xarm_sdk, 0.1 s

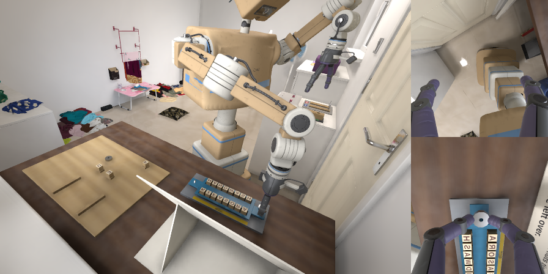R 493 -223 798, 0 0 -100, 46 -89 0, 20, tips 0 -16 145, 0 20 146. L 308 202 1089, 0 0 -100, 0 -100 0, 126, tips 0 75 146, 0 -74 147. Base. Camera 693 -632 1292, -68 50 -54, 54 84 10
right.set_servo_cartesian([493.0, -223.3, 798.0, 179.9, -0.2, 27.1])
right.set_gripper_position(134)
right.move_thumb(0.0, -16.0, 145.0)
right.move_index(0.0, 20.5, 146.0)
left.set_servo_cartesian([308.4, 201.8, 1089.5, -180.0, 0.0, 0.0])
left.set_gripper_position(850)
left.move_thumb(0.0, 74.6, 146.0)
left.move_index(0.0, -74.0, 146.6)
base.move(0.0, 0.0, 0.0)

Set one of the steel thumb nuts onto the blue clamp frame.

right.set_servo_cartesian([491.9, -224.3, 797.5, 179.9, -0.2, 27.1])
right.set_gripper_position(34)
right.move_thumb(0.0, 11.6, 129.5)
right.move_index(0.0, -23.5, 119.0)
left.set_servo_cartesian([308.3, 201.7, 1089.5, -179.9, -0.1, 0.0])
